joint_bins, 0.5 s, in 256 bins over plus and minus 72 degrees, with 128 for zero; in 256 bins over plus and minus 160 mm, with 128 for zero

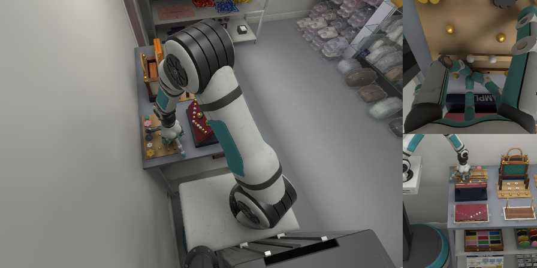R joints -29 37 117 0 26 80, 460 226 21, 0 0 -100, 63 -78 0, 7, tips 0 -11 133, 107 -35 134, 7 9 134, -7 9 133, -109 -35 133. Torso joints 755. Base. Head -12 60. Camera 7 175 824, 49 -10 -87, -21 -98 0

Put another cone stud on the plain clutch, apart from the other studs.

128 127 129 128 129 128 0 128 128 128 127 129 129 128 128 128 128 128 128 131 129 130 128 128 128 128 128 128
